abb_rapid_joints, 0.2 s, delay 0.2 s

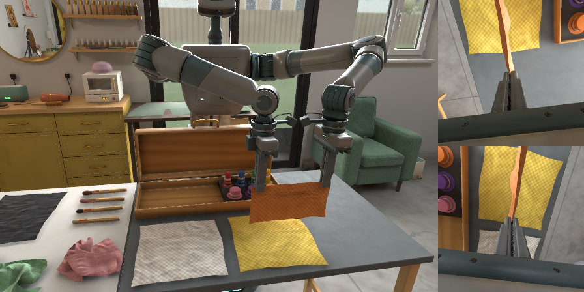R joints 102 4 -113 77 -73 71 -22, 648 51 183, 0 0 -100, 100 1 0, 2. L joints 107 39 -119 95 -79 71 -38, 646 259 183, 0 0 -100, -100 -1 0, 2. Torso joints 750. Base. Camera 1376 -188 600, -92 15 -36, 15 99 1
T_ROB_R: MoveAbsJ [102.3,3.8,-113.4,77.4,-72.6,71.2,-22.4], vmax, fine, tool0;
T_ROB_R: g_MoveTo 2.3;
T_ROB_L: MoveAbsJ [106.5,38.6,-119.2,94.9,-78.6,70.6,-38.3], vmax, fine, tool0;
T_ROB_L: g_MoveTo 2.4;
Set_torso [749.6];
Set_base [0.0,0.0,0.0];

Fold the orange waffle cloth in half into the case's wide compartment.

T_ROB_R: MoveAbsJ [103.8,14.0,-114.5,86.3,-73.2,71.4,-24.2], vmax, fine, tool0;
T_ROB_R: g_MoveTo 0.0;
T_ROB_L: MoveAbsJ [105.7,30.4,-117.3,95.1,-76.7,70.8,-30.4], vmax, fine, tool0;
T_ROB_L: g_MoveTo 0.0;
